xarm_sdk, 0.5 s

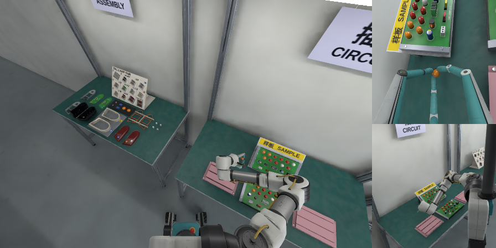R 528 -422 816, 36 -68 -64, -32 55 -77, 14, tips 0 -8 199, 14 7 200, -14 7 199. Base. Camera 75 -8 1880, 58 1 -81, 0 -100 0
arm.set_servo_cartesian([528.4, -422.2, 816.3, -129.7, -1.4, -151.1])
arm.set_gripper_position(67)
arm.move_thumb(0.0, -8.3, 198.6)
arm.move_index(14.2, 7.3, 199.5)
arm.move_middle(-13.7, 7.5, 199.4)
base.move(0.0, 0.0, 0.0)

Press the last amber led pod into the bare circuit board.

arm.set_servo_cartesian([473.3, -434.6, 835.5, -154.0, -3.3, -148.9])
arm.set_gripper_position(0)
arm.move_thumb(0.0, -3.9, 197.4)
arm.move_index(3.2, 3.2, 195.5)
arm.move_middle(-3.7, 4.5, 196.3)
